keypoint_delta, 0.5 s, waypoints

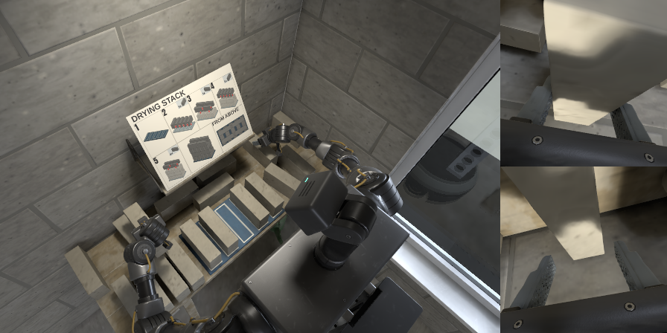R 121 1244 1007, -42 78 47, -75 0 -66, 70. L -343 1151 488, -41 79 45, -74 0 -67, 60. Base. Camera 2068, 5 83 56, 100 -5 0

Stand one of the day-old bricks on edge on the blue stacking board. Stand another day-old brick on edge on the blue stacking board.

R502499499500500500500500500 L691484565506497511491495498 B500500500
